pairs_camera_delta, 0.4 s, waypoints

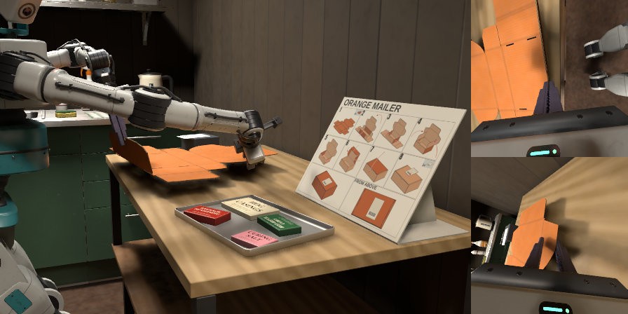R 42 11 1480, 1 37 93, 32 88 -36, 30. L -351 -49 1472, 27 95 13, -86 30 -42, 3. Base. Camera 1169, 0 -98 -19

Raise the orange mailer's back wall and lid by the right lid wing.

R: position x=-1 y=-17 z=-4 rotation rx=+1.8 ry=-4.3 rz=-8.2 grip=-5 | L: position x=+0 y=+50 z=+9 rotation rx=+0.0 ry=+0.7 rz=+0.4 grip=-3 | base forward=+0 left=+0 turn_left=+0.0
